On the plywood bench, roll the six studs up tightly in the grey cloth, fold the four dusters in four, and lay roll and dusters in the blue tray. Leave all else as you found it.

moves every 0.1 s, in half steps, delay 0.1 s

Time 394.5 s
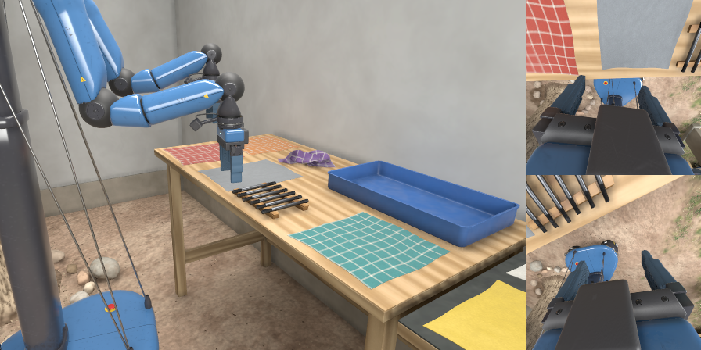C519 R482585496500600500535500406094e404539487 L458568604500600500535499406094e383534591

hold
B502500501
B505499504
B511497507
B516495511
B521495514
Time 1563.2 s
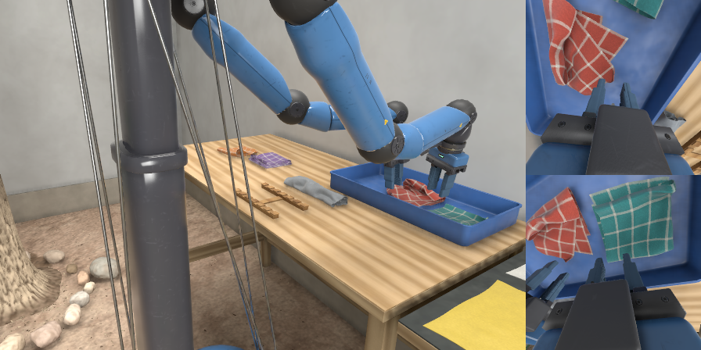C519 R629599507499599516541515410034e565549450 L609607538511599502420510441029e524542520

R500500500
hold
hold
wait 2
L500506500
L500512500501500502500
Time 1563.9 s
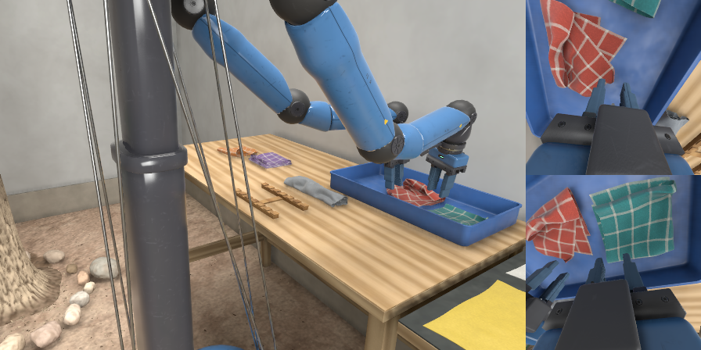C519 R629600507499599516541515410034e565548450 L609607538512599501419510443029e524542520

L500518500
L500520500501500502500
L500522500502500504500
L501522502
L501520502
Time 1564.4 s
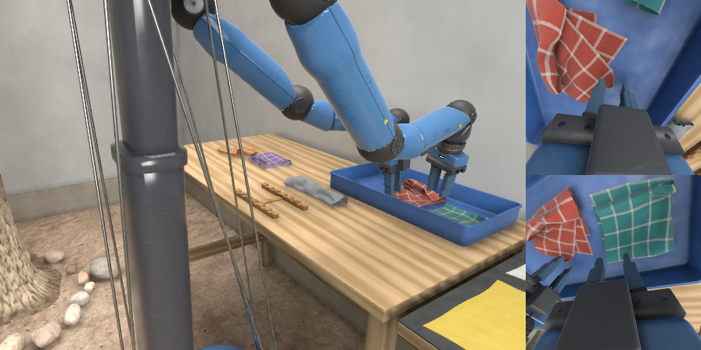C519 R629600507499599516541515410034e565548450 L609613538509600502418509443029e527539520

L498518501
L500512500
L500510500
L500508500501500502500
L500506500
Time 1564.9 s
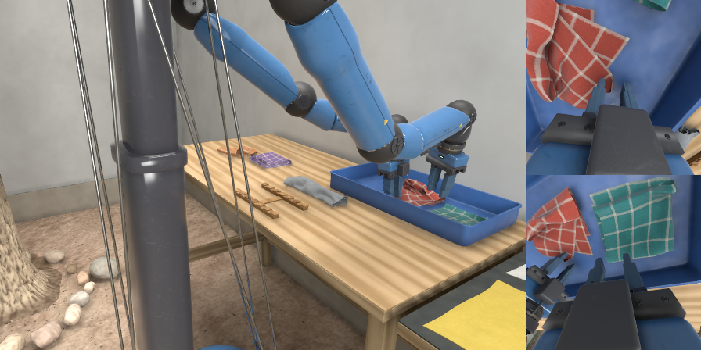C519 R629600507499599516541515410034e565548450 L609617538509600502418508443029e528537521

hold
hold
hold
L500500500500500500495
L501500502500500500489
hold
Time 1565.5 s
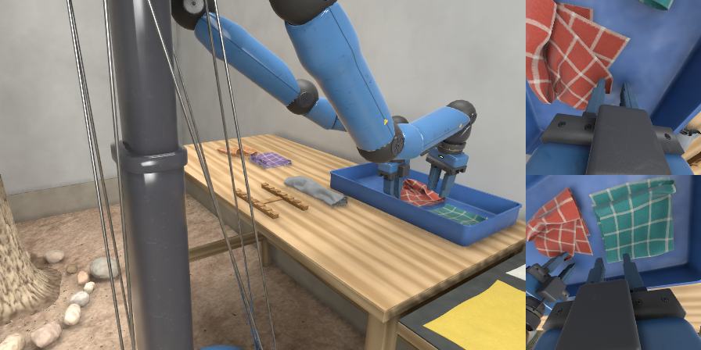C519 R629600507499599516541515410034e565548450 L609618538508600503418508443029e530535521

L503498501500500500483
L503500501
L503500501500500500488
hold
L501500502
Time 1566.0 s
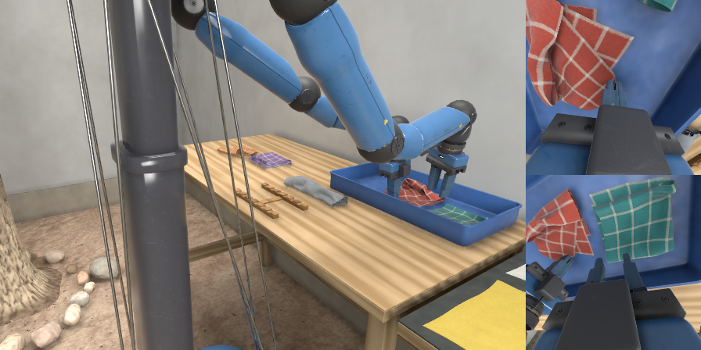C519 R629600507499599516541515410034e565548450 L610618539508600503418508443001e531533521

hold
hold
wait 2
R497500503 L501494502
R497502508 L500488504
R497506512 L500484504
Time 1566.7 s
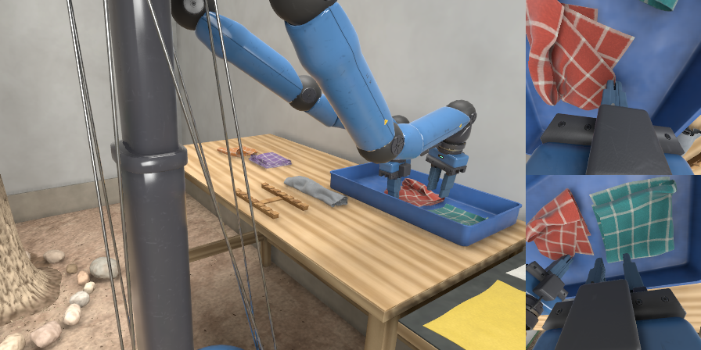C519 R629600507499599516541515410034e565548451 L610617539508600503418508443001e531533522

R496508515 L499482507
R494508516 L500482509
R494506516 L500482509
R493508518 L499480512501500497500
R491512519498500501500 L497482512
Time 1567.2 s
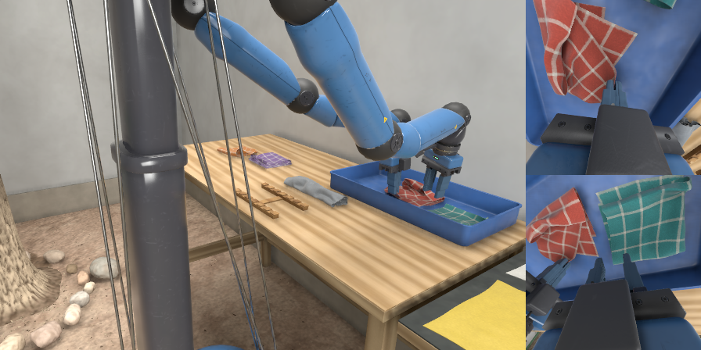C519 R627602511499599516541515410034e565547453 L610612541508600502418508443001e530535522

R490514522 L497482514498500496500
R491514524496500502500 L498482516496500495500
R489516525496500500500 L499482518498500495500
R487516525496500500497 L497480519498500495500
R489518525496500500500 L495482519497500493500
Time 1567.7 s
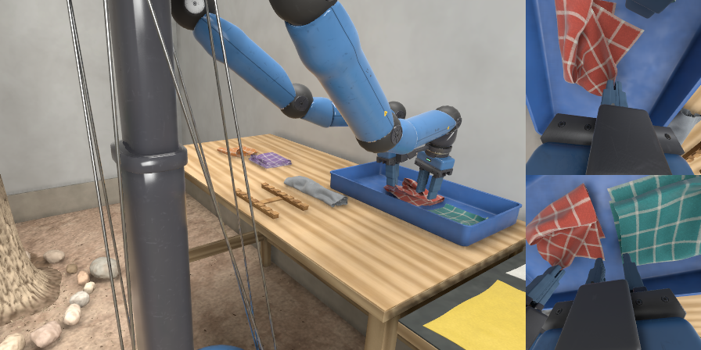C519 R625606517498599513541513410034e566544457 L610607545512599501419511443001e526539524

R489514525496500500500 L497482519497502493500
R488514523496500500500 L496486517497502493500
R489514520496500500500 L496488515498500495500
R491512515 L497490512498500495500
R494508511498500501500 L499490512
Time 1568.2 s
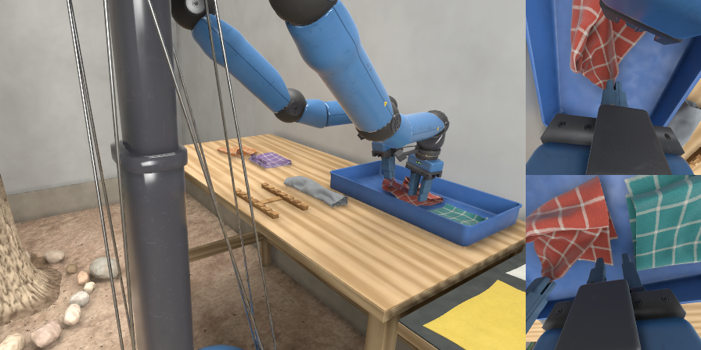C519 R622611524498600508541508409031e567539464 L609603550518598498419514443001e522542526

R496504506 L499494507499500498500
L500498500
hold
hold
L500500500
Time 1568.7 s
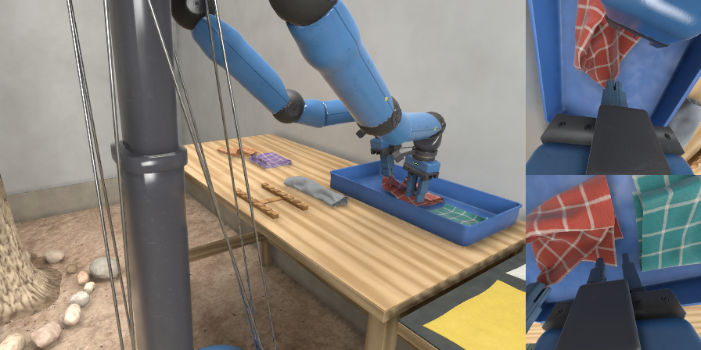C519 R621612525497600507541508409031e568537465 L609602552520598497419515443001e521543527

R498500501
R496506502498504501500
R493510503497508499500
R491512504499508498500
R488516503498508501500
R492516501498508501500
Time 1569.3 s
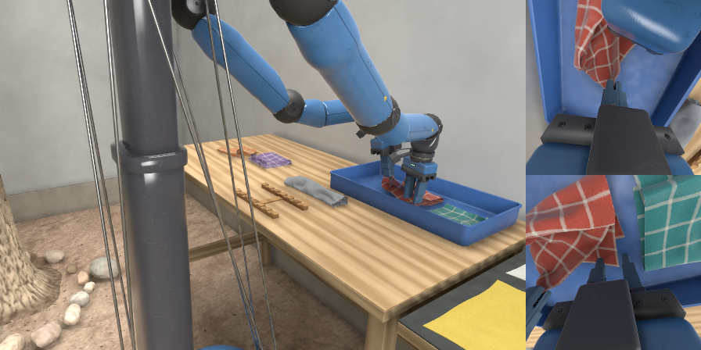C519 R620614526498600506537507407031e567537466 L609602552520598497419515443001e521543527

R495512502500506500500
R496510502
R500508500
R500506500
R500504500
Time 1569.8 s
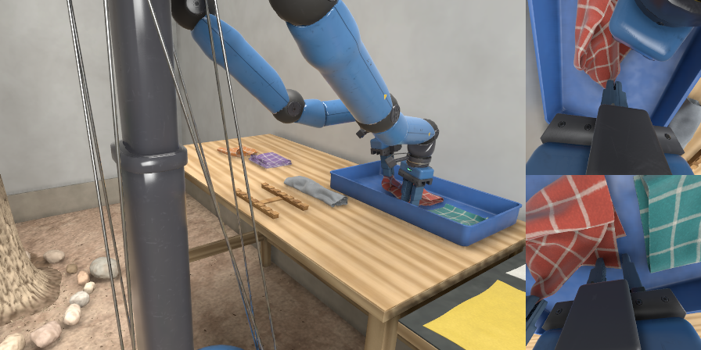C519 R618618527498600506533506406031e567535468 L609602552520598497419515443001e521543527

R500502500
hold
hold
R499502503500500500495
R498502505503500501490
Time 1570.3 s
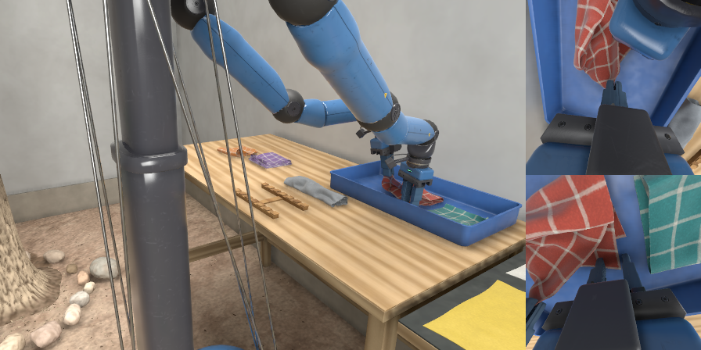C519 R618618526498600506532506406031e567535468 L608602552520598497419515443001e521543527

R498502505
R497502503503500501485
R496500506503500501500
R496500506503500501494
hold
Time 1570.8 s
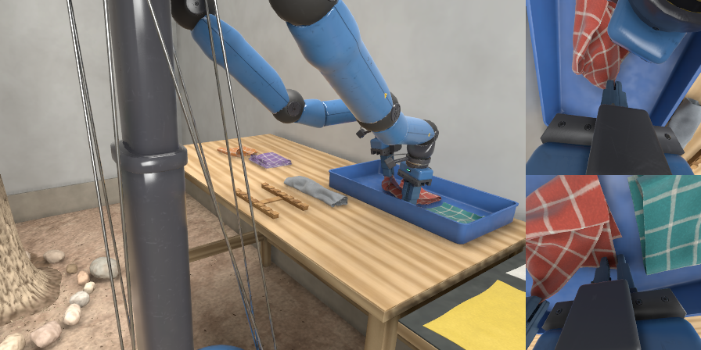C519 R618618528497600508532508406011e567535468 L609602552520598497419515443001e521543527

R498500505500500500495
R498500505500500500495
R496504506
hold
R499502503500500500495
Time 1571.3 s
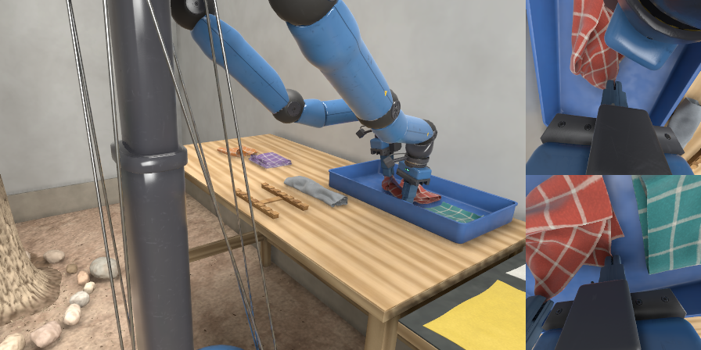C519 R617618530497600509532509406002e568534469 L608602552520598497419515443001e521543527

hold
hold
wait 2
R499496498 L499498503
R499490498 L498498505499500498500
R500486500 L497498508
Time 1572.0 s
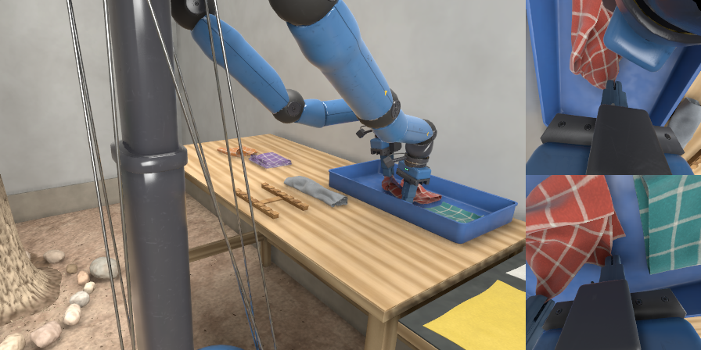C519 R617618530497600508532509406001e567534469 L608602552520598497419515443001e521543527

R500486500500500500510 L497498508497500499500
R498490501500500500506 L495496509
R499494503498500501513 L494496511499500498500
R498496505496500500500 L495498513499500498500
R497496508495500498521 L497498512
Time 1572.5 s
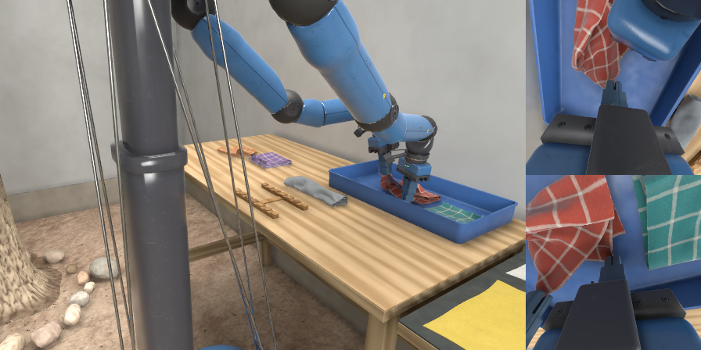C519 R617615530497600508532509406004e567535469 L607601554521598496420515442001e520543529

R495498509495500498500 L496496511497500499500
R498496510497500497507 L495496509
R497496508497500497500 L496498506
R498498505497500499500 L498498505
L497498503
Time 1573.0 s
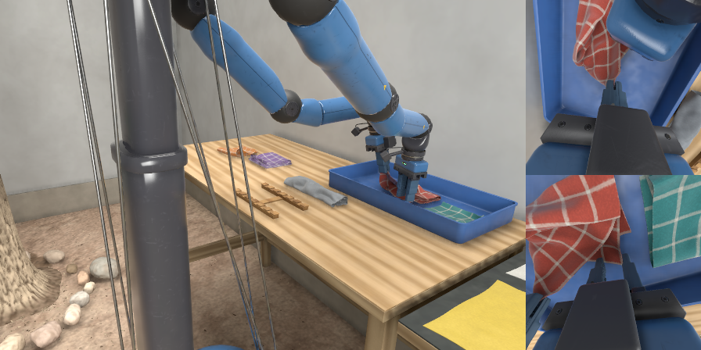C519 R617614532499600504532504405032e568530473 L606601557522597494420515442001e519543530

hold
hold
R498498501
hold
hold
R500502496
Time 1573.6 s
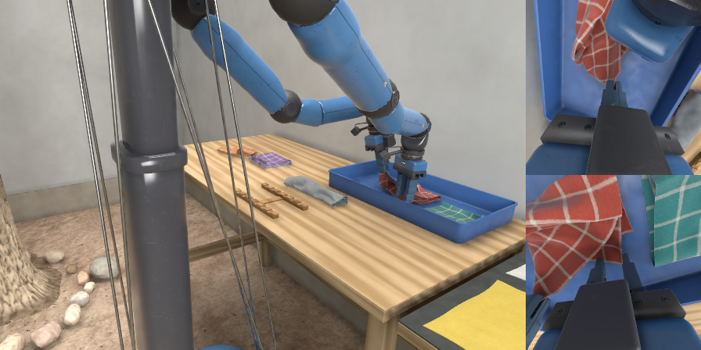C519 R616614533499600503532503405032e568528474 L606601558522597494420515442001e519543531

R501504493
R500506491
R500508491
R500508496
R500506500
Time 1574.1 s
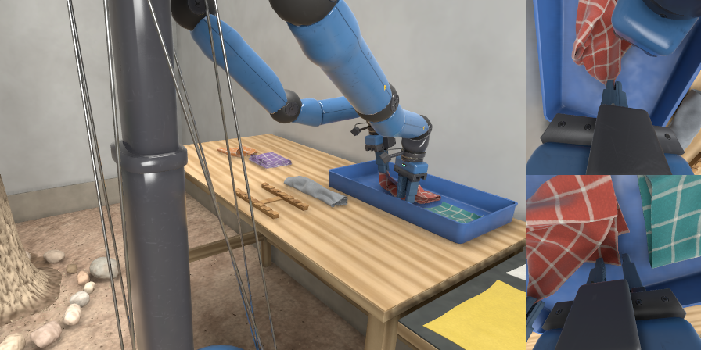C519 R617616531499600503532503405032e568530472 L606601558522597494420515442001e519543531

R500506500
R497508499
R500506500
R500504500
hold
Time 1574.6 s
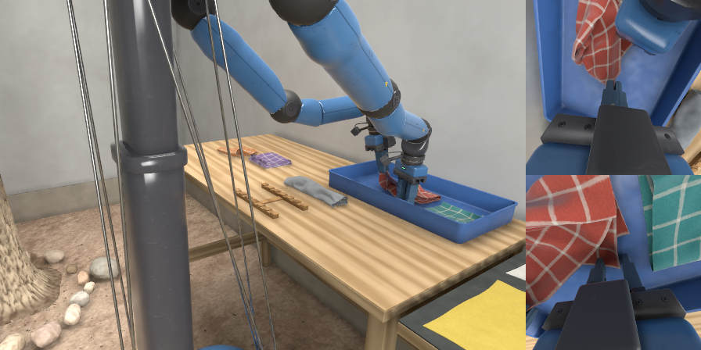C519 R616618531499600503532503405032e569528474 L606601558522597494420515442001e519543531

hold
hold
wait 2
R501500497500500500495
R500500496500500500490
R501500493501500502500
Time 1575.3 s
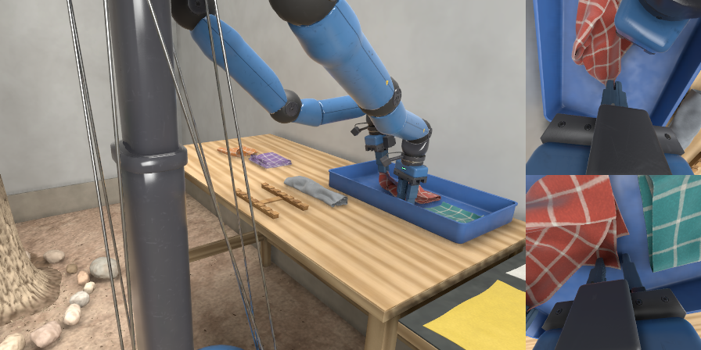C519 R617618531499600503532503405032e569527474 L606601558522597494420515442001e519543531

R501500493503500501489
R501500493503500501500
R502500495503500501494
R502500495
R502500495502500499495
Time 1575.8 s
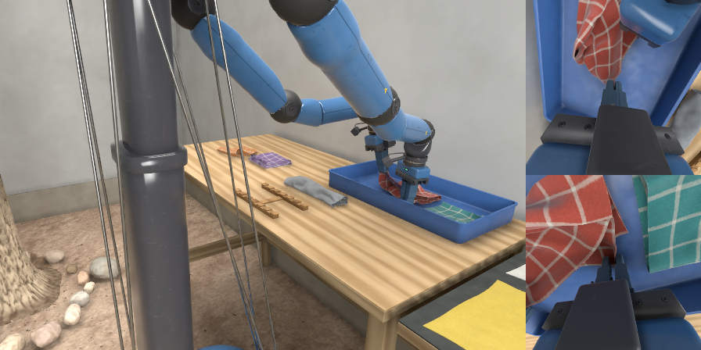C519 R617618529498600506532506406011e568532470 L606601558522597494420515442001e519543531

R503500492502500499495
R502502490
hold
hold
hold
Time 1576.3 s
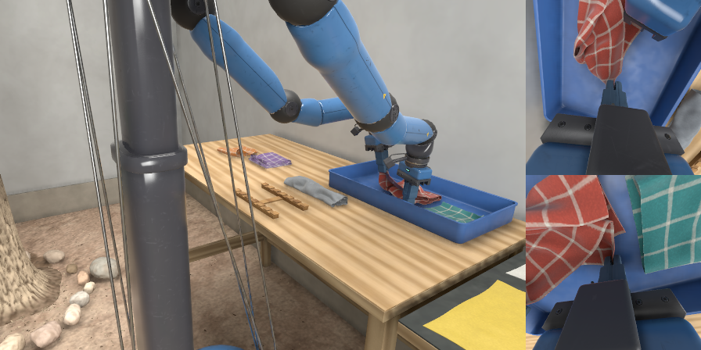C519 R618618528498600507532507406004e567535468 L606601558522597494420515442001e519543531

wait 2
R499496498498498501500 L500498500
R499490498498494501500 L502494499
R502484499500490500500 L500490500
R501480497502488499495 L500488500
R499476498502486499500 L500488500
